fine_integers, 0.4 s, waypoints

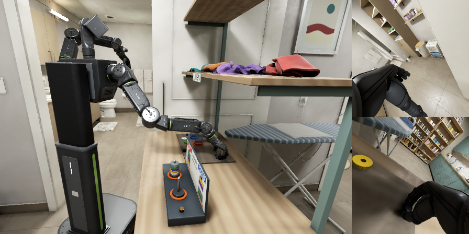R 120 -782 21, 0 0 -100, 14 -99 0, 18, tips 13 23 105, 20 55 105, 6 54 105, -8 34 56, -18 33 50. L 473 32 492, 0 0 -100, -100 0 0, 81, tips 13 10 103, 18 -89 104, 3 -90 105, -11 -90 102, -24 -88 86. Base. Camera -781 -802 493, 92 29 -27, 31 -95 2
11950,-78211,2097,31305,2220,-2,1845,1281,2345,10460,1976,5462,10532,563,5438,10536,-836,3364,5567,-1816,3279,4957,47336,3193,49246,22233,-22196,-43,8060,1265,1035,10330,1773,-8904,10425,333,-8954,10525,-1053,-9010,10210,-2366,-8788,8574,0,0,0

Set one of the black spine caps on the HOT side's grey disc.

11858,-78069,2793,31305,2220,-2,0,1384,4217,9868,1886,4667,10248,452,4597,10152,-835,3364,5369,-1773,3280,4772,47344,3182,49243,22231,-22195,-47,8060,1265,1035,10330,1773,-8904,10425,334,-8954,10524,-1053,-9010,10210,-2366,-8788,8574,-20,2,-2
